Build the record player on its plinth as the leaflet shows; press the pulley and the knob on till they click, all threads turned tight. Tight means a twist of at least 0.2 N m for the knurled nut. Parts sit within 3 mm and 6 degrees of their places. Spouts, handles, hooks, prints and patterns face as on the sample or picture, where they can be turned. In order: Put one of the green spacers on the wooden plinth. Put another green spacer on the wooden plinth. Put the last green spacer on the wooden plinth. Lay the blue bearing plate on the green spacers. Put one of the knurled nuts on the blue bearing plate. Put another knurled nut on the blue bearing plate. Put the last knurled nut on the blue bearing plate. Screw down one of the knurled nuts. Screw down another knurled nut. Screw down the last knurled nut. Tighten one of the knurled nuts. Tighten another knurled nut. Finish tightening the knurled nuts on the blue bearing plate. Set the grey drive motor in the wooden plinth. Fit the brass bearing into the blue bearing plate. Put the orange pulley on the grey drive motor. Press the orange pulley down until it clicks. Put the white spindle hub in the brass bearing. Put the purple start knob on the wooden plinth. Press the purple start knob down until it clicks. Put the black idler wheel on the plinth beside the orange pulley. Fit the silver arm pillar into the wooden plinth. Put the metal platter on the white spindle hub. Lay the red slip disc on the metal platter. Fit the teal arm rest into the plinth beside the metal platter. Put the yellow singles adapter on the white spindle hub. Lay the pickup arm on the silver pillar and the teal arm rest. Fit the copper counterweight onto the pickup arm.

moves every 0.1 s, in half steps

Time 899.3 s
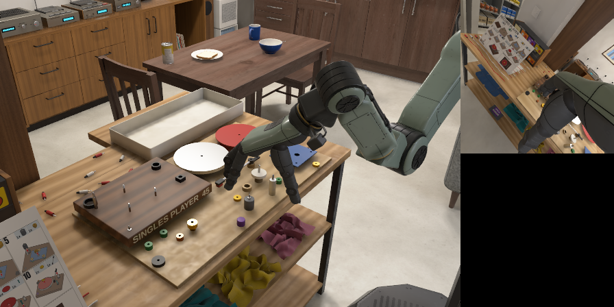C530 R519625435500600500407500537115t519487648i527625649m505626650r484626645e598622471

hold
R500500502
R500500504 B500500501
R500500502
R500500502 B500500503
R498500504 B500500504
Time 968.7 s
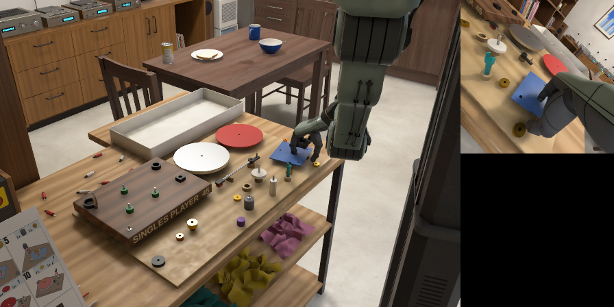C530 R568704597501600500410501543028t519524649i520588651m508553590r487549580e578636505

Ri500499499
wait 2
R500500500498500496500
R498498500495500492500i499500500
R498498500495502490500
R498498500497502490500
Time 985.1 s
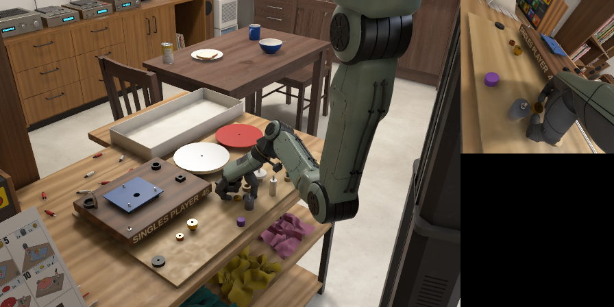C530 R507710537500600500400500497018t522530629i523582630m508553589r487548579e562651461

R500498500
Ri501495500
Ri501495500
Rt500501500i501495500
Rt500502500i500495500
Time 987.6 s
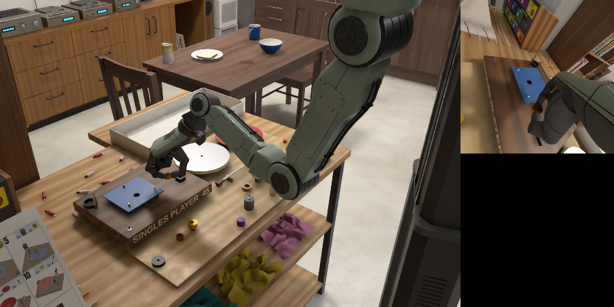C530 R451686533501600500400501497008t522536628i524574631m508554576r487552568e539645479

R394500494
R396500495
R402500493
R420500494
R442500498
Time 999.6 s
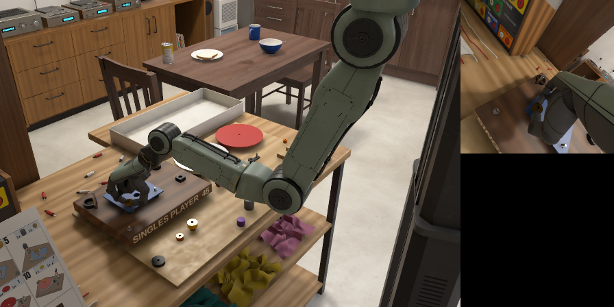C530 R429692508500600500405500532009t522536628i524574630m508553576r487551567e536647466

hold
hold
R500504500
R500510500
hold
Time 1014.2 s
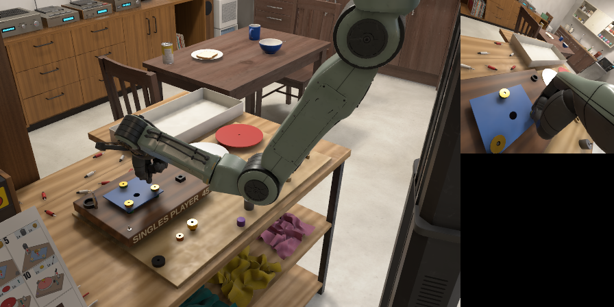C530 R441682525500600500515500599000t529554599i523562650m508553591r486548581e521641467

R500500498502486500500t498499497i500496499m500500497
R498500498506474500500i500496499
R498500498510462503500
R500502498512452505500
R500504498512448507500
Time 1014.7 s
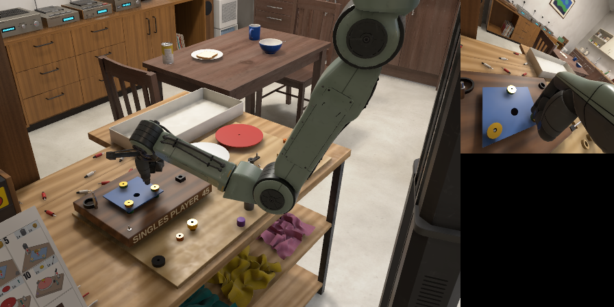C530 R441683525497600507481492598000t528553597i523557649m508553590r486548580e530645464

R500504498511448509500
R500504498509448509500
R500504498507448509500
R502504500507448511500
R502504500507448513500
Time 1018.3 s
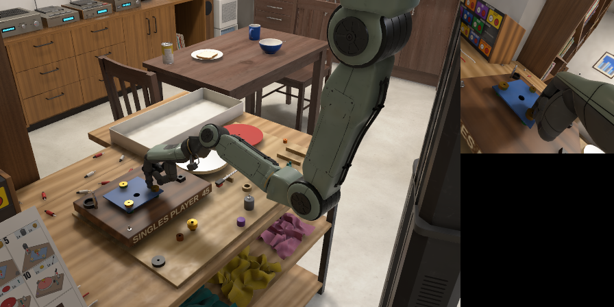C530 R443689530466594500410467530000t528553597i523561650m508553590r486548580e552650465

R538500499i501496499
R530500476i501496499
R513500465i500499500
R495500460
R475500456
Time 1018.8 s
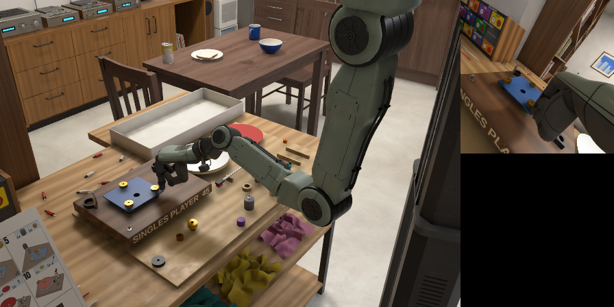C530 R451689526466594501410467530000t527552597i524554648m508553590r486548580e558651460

R458500473
R456500499
R464500526i499505502
R483500541i499505502
R501498544
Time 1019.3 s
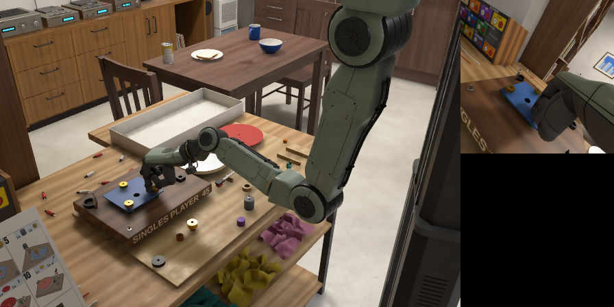C530 R442689526466594500410468530000t528553597i523560650m508553590r486548580e553650463

R522498534
R535498521
R536500499i500498499
R530498478i500497499
R515500465
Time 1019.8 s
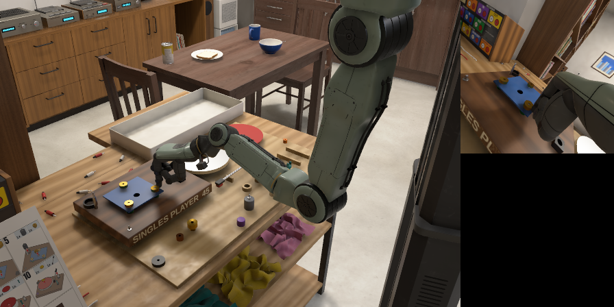C530 R450689530466594501410467530000t528553597i523559649m508553590r486548580e556651462

R495500458
R475502460i500501500
R460502477i499503501
R458500501i499503501
R462500523
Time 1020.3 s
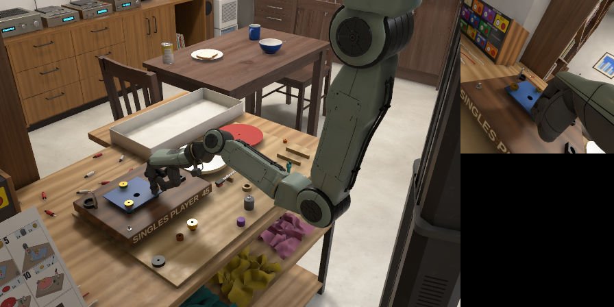C530 R444689522466594500410468530000t527552597i524554648m508553590r486548580e556651461

R481500539i499506502
R501498546
R523498540i499503501
R534498522
R534498496
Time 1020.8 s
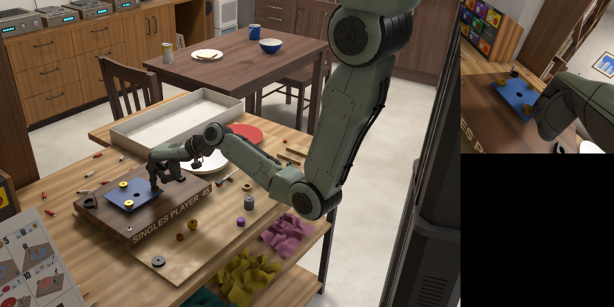C530 R446689531466594500410467530000t528553597i522562650m508553590r486548580e553650464

R528498478i500498499
R513500465i500497499
R497502458i501493498
R475502456i501492497
R456502465
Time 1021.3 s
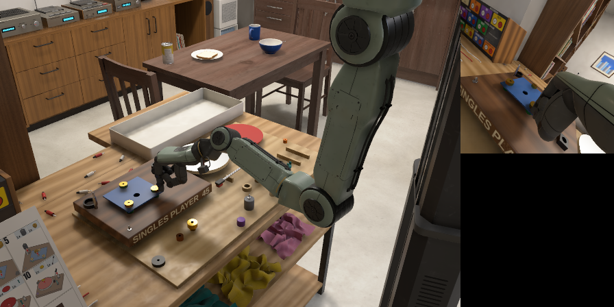C530 R449689524466594501411467530000t528553597i524553647m508553590r486548580e558651459

R454502495
R466502522i499503502
R487500539
R505498544
R523498538i500499500
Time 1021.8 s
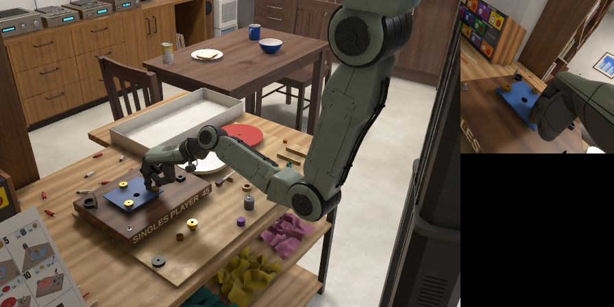C530 R442689528466594500410468530000t528553597i523559650m508553590r486548580e552650465

R534500522i500499500
R525500510i500498499
R508500499i500498499
Ri500498499
Ri500501501
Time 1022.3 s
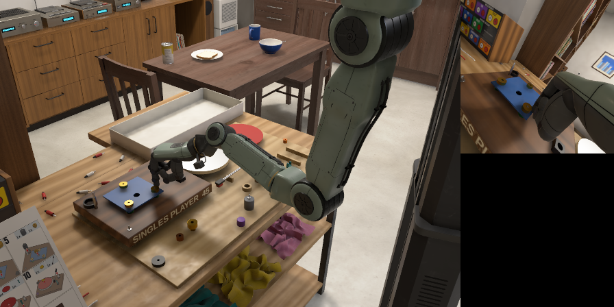C530 R447689531466594500410467530000t528553597i523559649m508553590r486548580e554650464

R502500498i500502501
R513500489i500501500
R522500477i500498499
R515500465i501492497
R501500458
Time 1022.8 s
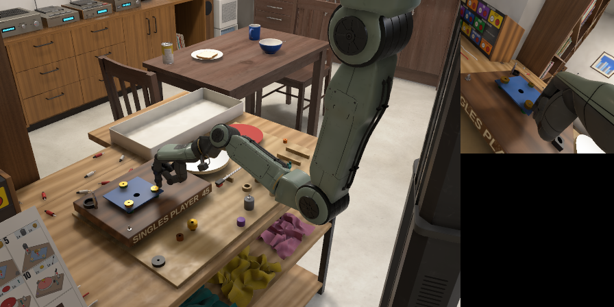C530 R450689529466594502411467531000t528553597i522562650m508553590r486548580e557651461

R493500461
R492502477i500502501
hold
R502502504i499504502
R504500506i499503501
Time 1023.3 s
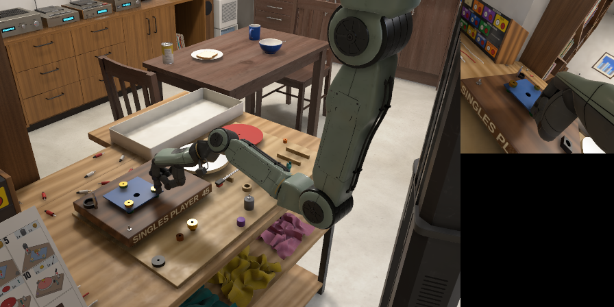C530 R449689524466594500410467530000t528553597i524555648m508553590r486548580e558651459

R502500504
hold
R490500499i499504501
R474500492
R464502497i499506502
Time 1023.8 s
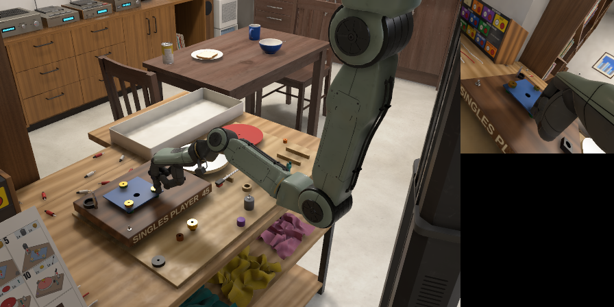C530 R447689523466594500410468530000t528553597i524551646m508553590r486548580e557651460

R461502511
R467502520
Ri497515506
hold
hold
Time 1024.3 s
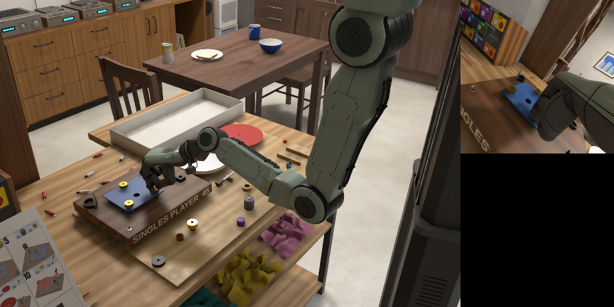C530 R442689524466594500410468530000t528553597i526545642m508553590r486548580e553651463

R506500502
R515498493
R515490487
R505480482i498511504
R478478470500488500500i499502501
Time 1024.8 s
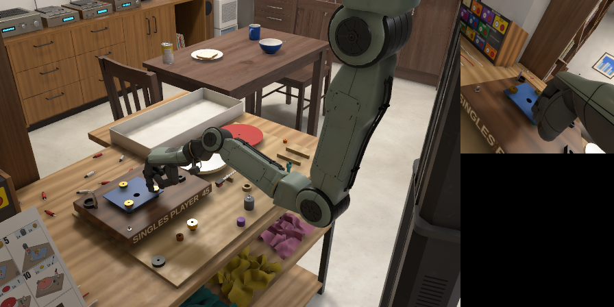C530 R445686521466594501410467530000t528553597i523561649m508553590r486548580e557651460

R453484463500478500500i500501501
R448492468500478500500
R460498477498482500500i500498500
R479498488i501495499
hold
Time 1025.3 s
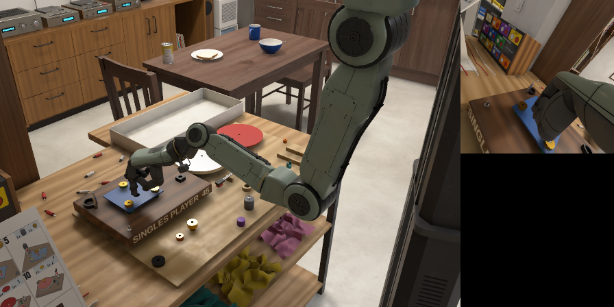C530 R434684514467594495407468515000t528553597i523560650m508553590r486548580e550650464

hold
hold
R500512498
R502522496
R505522492
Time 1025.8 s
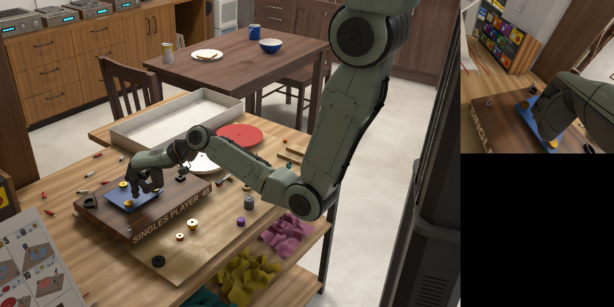C530 R434687513466594494407468515000t528553597i524557649m508553590r486548580e550650464

R505518486
R502510476
R498502468
R489500463
R476500464500498500500i499503501
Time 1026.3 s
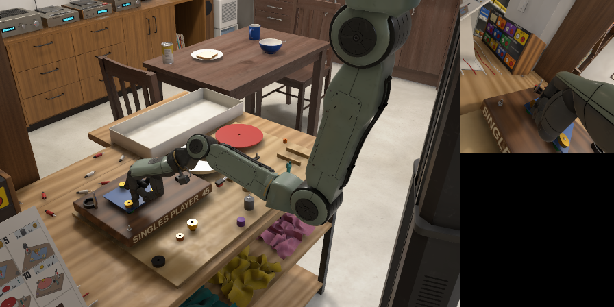C530 R434689506466594495407468516000t527552597i524555648m508553590r486548580e553651460

R463500481
R458498501
R464498524i499507503
R477498538i498508503
R501498544
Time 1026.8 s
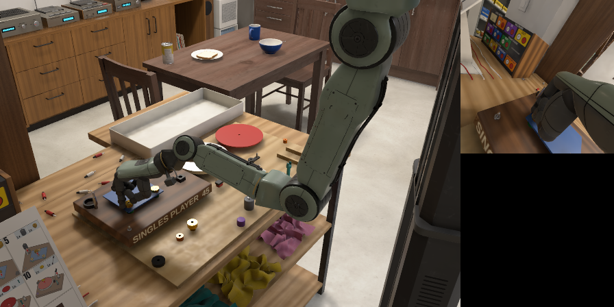C530 R426689506467594494406468515000t527553597i523560650m508553590r486548580e546649464

R521498538
R533498518i500501500
R536500499i500497499
R529502480i500498500
R519502465500500500500
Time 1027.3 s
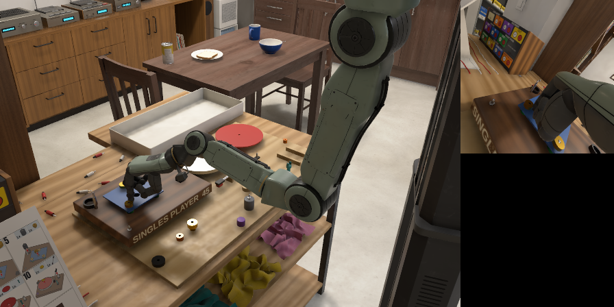C530 R433689511466594495407467515000t528553597i522565651m508553590r486548580e551650463

R499502456
R477500450i501493498
R459502461
R453502491
R462504521
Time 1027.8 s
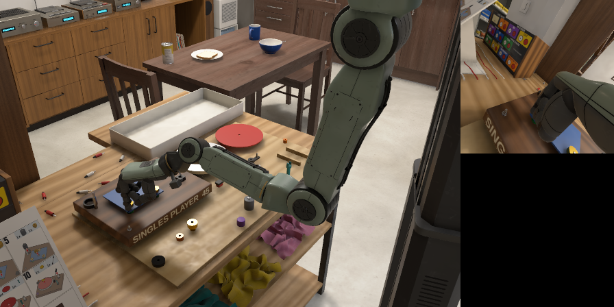C530 R429689503466594495407468515000t527552597i524554648m508553590r486548580e550650462

R479500541i499504501
R503498544
R522498536
R535498519i500501500
R540500499
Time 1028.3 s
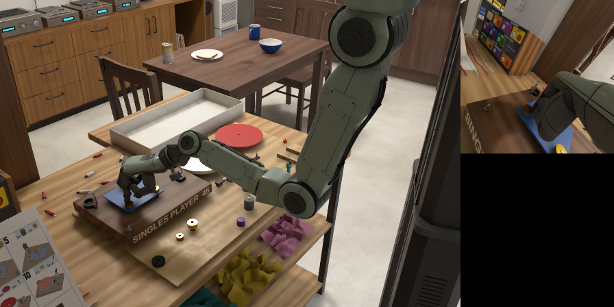C530 R430689512466594495407467515000t528553597i523559649m508553590r486548580e547649465

R532500478i500499500
R519500463i500499500
R497500458
R477502456i500501500
R464502475
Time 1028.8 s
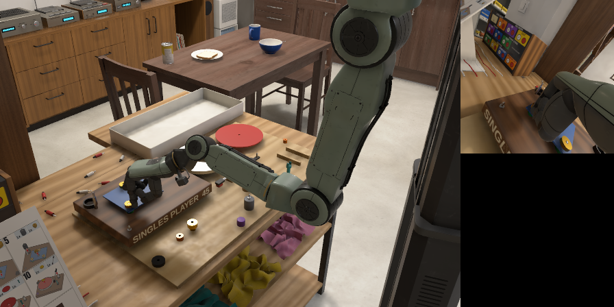C530 R433689504466594495407467515000t528553597i524552647m508553590r486548580e552651460

R458502497i499504501
R466502522i499506503
R479500539i499506503
R499498546
R519498543i499503501
